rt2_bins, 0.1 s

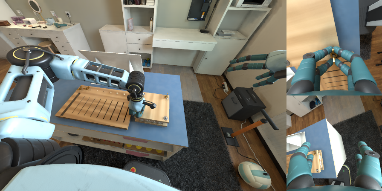R 554 -283 1092, 51 27 -82, -7 -93 -35, 112, tips 19 -66 131, 19 66 131, -19 66 131, -19 -66 131. L 374 128 869, 0 1 -100, -99 12 0, 0, tips 18 4 129, 19 -10 129, -19 -7 130, -19 6 131. Base. Head 17 50. Camera 127 23 1331, 62 19 -76, 29 -96 0

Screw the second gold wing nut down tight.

0 128 128 128 128 128 128 0 128 128 128 128 128 128 128 128 128 128 128 128 128 128 128 128 128 128 255 128 128 128 128 128 128 128 128 128 128 128 128 128 128 128 128 128
